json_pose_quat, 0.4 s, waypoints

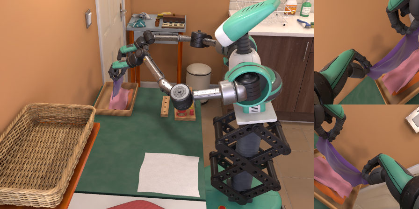R 702 -229 983, 30 -1 -95, 93 22 29, 0, tips 16 38 124, 23 51 124, 8 47 125, -10 43 56, -22 42 51. L 704 -55 978, 29 0 -96, -93 22 -29, 0, tips 14 -44 123, 25 -51 125, 6 -56 123, -10 -43 56, -22 -42 51. Base. Camera 340 1515 1782, 8 -85 -52, -100 -9 1
{"right": {"position": [0.702, -0.229, 0.983], "rotation": [0.120, 0.620, 0.770, 0.091], "gripper": 0.000, "thumb": [0.016, 0.038, 0.124], "index": [0.023, 0.051, 0.124], "middle": [0.008, 0.047, 0.125], "ring": [-0.010, 0.043, 0.056], "little": [-0.022, 0.042, 0.051]}, "left": {"position": [0.704, -0.055, 0.978], "rotation": [0.115, -0.618, 0.772, -0.094], "gripper": 0.000, "thumb": [0.014, -0.044, 0.123], "index": [0.025, -0.051, 0.125], "middle": [0.006, -0.056, 0.123], "ring": [-0.010, -0.043, 0.056], "little": [-0.022, -0.042, 0.051]}, "base": [0.000, 0.000, 0.000]}

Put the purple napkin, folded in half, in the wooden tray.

{"right": {"position": [0.797, -0.233, 0.942], "rotation": [0.194, 0.607, 0.755, 0.157], "thumb": [0.016, 0.054, 0.118], "index": [0.022, 0.047, 0.123], "middle": [0.006, 0.039, 0.120], "ring": [-0.010, 0.042, 0.057]}, "left": {"position": [0.795, -0.053, 0.920], "rotation": [0.192, -0.607, 0.754, -0.158], "thumb": [0.017, -0.058, 0.118], "index": [0.022, -0.041, 0.121], "middle": [0.005, -0.053, 0.122], "ring": [-0.010, -0.044, 0.055], "little": [-0.022, -0.041, 0.051]}}
